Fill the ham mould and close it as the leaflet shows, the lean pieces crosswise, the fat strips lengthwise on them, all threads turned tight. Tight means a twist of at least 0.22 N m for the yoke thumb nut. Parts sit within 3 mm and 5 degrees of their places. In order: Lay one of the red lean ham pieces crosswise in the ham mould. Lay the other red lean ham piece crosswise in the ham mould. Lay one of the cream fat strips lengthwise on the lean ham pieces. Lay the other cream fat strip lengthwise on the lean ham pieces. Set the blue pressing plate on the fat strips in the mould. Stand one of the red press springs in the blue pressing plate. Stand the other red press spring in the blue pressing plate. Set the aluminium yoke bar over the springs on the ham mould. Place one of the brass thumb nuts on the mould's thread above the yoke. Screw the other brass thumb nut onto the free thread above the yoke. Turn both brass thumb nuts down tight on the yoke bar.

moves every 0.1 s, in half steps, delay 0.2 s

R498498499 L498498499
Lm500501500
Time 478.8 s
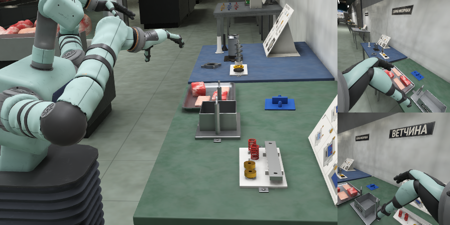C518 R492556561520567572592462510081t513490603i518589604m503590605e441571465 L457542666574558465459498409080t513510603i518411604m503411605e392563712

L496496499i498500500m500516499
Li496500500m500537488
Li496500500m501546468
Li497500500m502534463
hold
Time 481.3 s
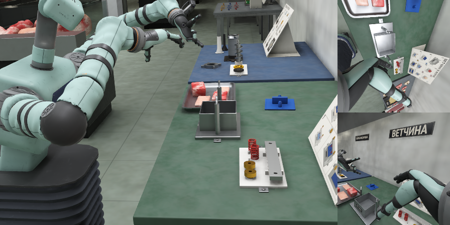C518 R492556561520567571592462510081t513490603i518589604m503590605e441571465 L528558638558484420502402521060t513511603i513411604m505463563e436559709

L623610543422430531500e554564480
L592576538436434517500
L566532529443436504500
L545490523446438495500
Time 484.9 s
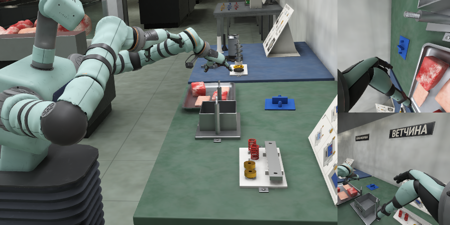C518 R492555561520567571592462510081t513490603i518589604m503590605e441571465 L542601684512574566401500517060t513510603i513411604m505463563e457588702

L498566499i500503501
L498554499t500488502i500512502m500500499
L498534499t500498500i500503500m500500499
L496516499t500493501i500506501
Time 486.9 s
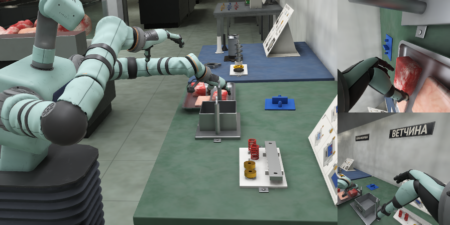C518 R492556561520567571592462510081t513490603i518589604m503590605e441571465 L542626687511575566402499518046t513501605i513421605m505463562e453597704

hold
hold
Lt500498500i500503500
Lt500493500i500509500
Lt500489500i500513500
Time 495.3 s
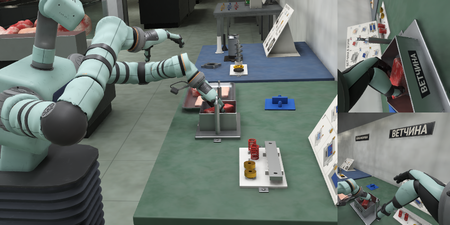C518 R492556561520567572592462510081t513490603i518589604m503590605e441571465 L535623628543583537446491583024t513486604i513435605m505464561e465600691

hold
Lm500500497
hold
L498494499
L498480499m500500498
L498464499
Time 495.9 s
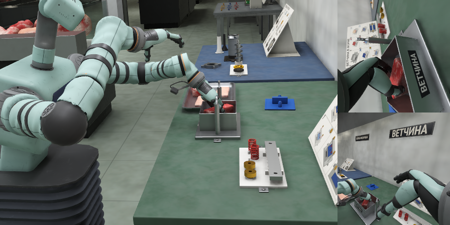C518 R492555561520567572592462510081t513490603i518589604m503590605e441571465 L535623628543583537445491583022t513485604i513436605m505464556e465600691

L496450499
L494440498m500499499
L496432499498504499500
L496432499498506499500
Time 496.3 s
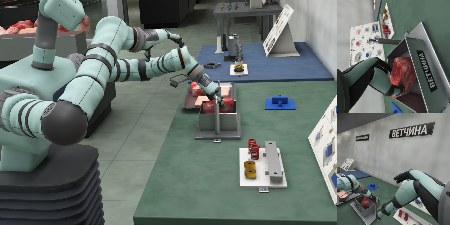C518 R492555561520567572592462510081t513490603i518589604m503590605e441571465 L535615628543583537446491583022t513485604i513436605m505463554e466597691

L497456497494514498500
L495482496491524497500e492518505
L495492496491528497500
L496496494490528498500
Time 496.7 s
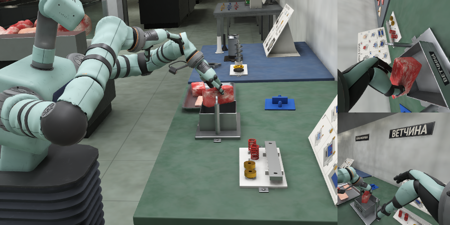C518 R492556561520567572592462510081t513490603i518589604m503590605e441571465 L535605627547583530453494588023t514485604i513436605m505463553e467591691

L494496493490528498500
L494494493490530498500
L496496494491530497500
L496496494491528497500
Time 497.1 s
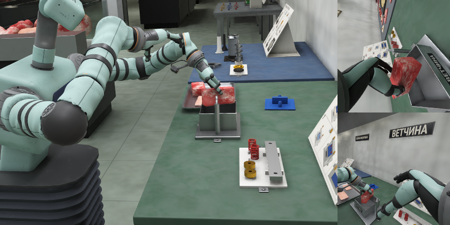C518 R492556561520567572592462510081t513490603i518589604m503590605e441571465 L534605626552584513474502596023t514485604i513436605m505463553e464596694

L496494494490528498500
L495496496490528498500
L494496493491526497500
L496496494492524497500
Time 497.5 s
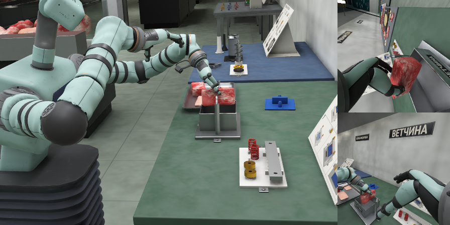C518 R492555561520567571592462510081t513490603i518589604m503590605e441571465 L534605624555583494496510599023t514485604i513436605m505463553e463600694

L497494497494520500500
L495494496496512500500
L496496499498506499500
hold
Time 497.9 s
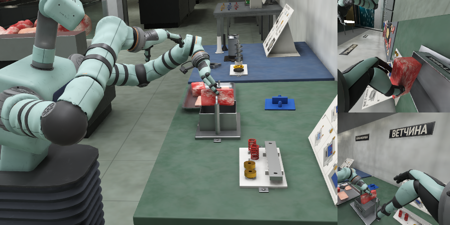C518 R492556561520567571592462510081t513490603i518589604m503590605e441571465 L534604622554582480513516598023t514485604i513436605m505463553e463603693

hold
hold
hold
L497500501496498499500
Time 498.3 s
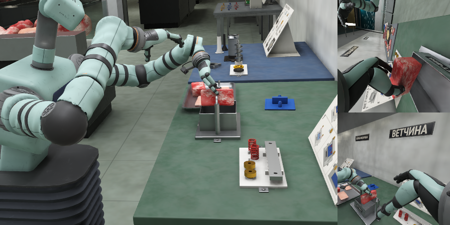C518 R492555561520567571592462510081t513490603i518589604m503590605e441571465 L534605622553582479514516598023t514485604i513436605m505463553e463603692

L499504502492498499500
L500508504489500502500
L501512503487500501500
L499516502485500501500
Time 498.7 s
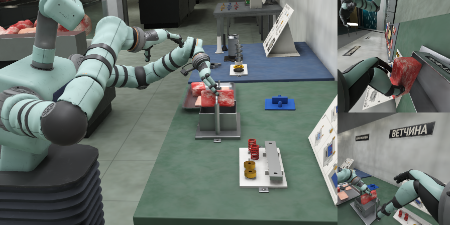C518 R492556561520567572592462510081t513490603i518589604m503590605e441571465 L534606623554581476514520597023t514485604i513436605m505463553e462605693

L497516503484500503500
L497516503484500503500
L497516503482500502500
L497516501482500502500
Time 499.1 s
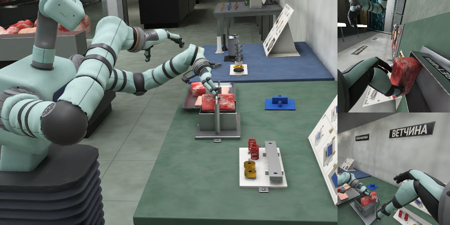C518 R492556561520567572592462510081t513490603i518589604m503590605e441571465 L534610623552578466513532594023t513485604i513436605m505463553e460611692

L497518501482500502500
L497516503482500502500
L499516504482498502500
L499516504482498502500
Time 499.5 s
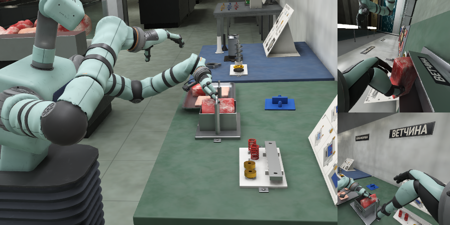C518 R492555561520567571592462510081t513490603i518589604m503590605e441571465 L534614623551574457513543589023t513485604i513436605m505463553e456619691

L497514503482500502500
L497514503482500504500
L499514504484500503500
L497514501489500502500t499489498m500500499
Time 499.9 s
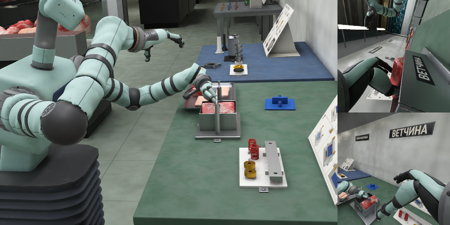C518 R492555561520567571592462510081t513490603i518589604m503590605e441571465 L534619624550568446511557581023t513485604i513436605m505463553e453626688

L498510499494500500500
L498504499
Lt500492499i501508499
Lt500497500i500503500
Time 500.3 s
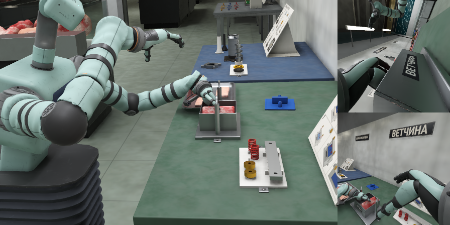C518 R492556561520567571592462510081t513490603i518589604m503590605e441571465 L534623624549564441511563577023t512485604i513437605m505463553e451630686

Lt501500500i500499500
Lt501501500i500498500
Lt500501500i500498500
Lt500502500i500498500
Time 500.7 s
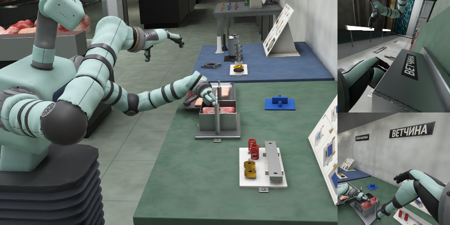C518 R492555561520567571592462510081t513490603i518589604m503590605e441571465 L534623624549564441511563577025t513487604i513435605m505463552e451630686

Lt500503500i500498500
Lt500502500
L497496501
L498492506
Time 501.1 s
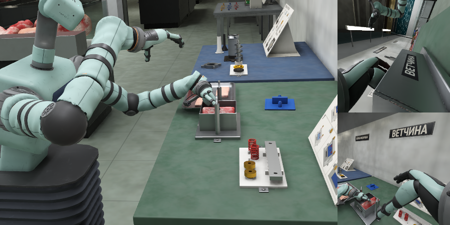C518 R492556561520567572592462510081t513490603i518589604m503590605e441571465 L534623624549564441511563577029t513490604i513433605m505463552e451630686

L499488508t500502500i500497500m500500501
L500484511t500503500i500496500m500500505
L500484513502500501500t500503500
L497486508507500498500m500500505
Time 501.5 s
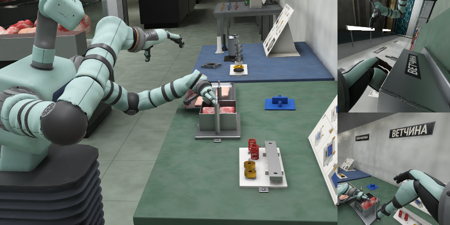C518 R492556561520567572592462510081t513490603i518589604m503590605e441571465 L535621625549564441511563577032t513491604i513431605m505463553e451630686

L496490500513500499500m500500505
L497492497515500499500t501498500
L497490497516502497500m500500503
L496490499516502497500t500499500
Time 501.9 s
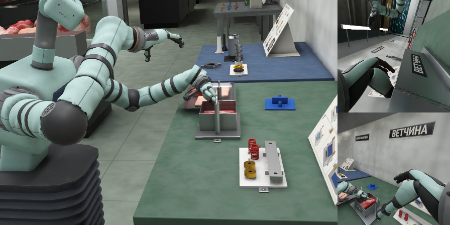C518 R492555561520567571592462510081t513490603i518589604m503590605e441571465 L535619627549568445511558581036t512494604i513429605m505463560e452627689

L496492499516500497500
L497492497516500497500
L497490497516500497500
L496490499516500497500
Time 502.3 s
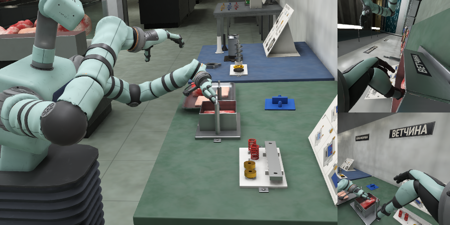C518 R492556561520567572592462510081t513490603i518589604m503590605e441571465 L534618627550573454512547588034t513493604i513429605m505463562e454622691

L497492497518500498500t500503500i499497500
L497492497518500498500t500504500i499495500
L497494497520500497500t500504500i500496500
L497494497527500497500
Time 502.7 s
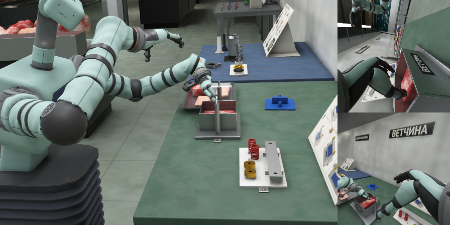C518 R492555561520567571592462510081t513490603i518589604m503590605e441571465 L534618627551578464513535593037t513494604i513427605m505463562e456618692

L496494494531500497500
L496494492532500495500
L496494492534500495500
L496494494534500495500
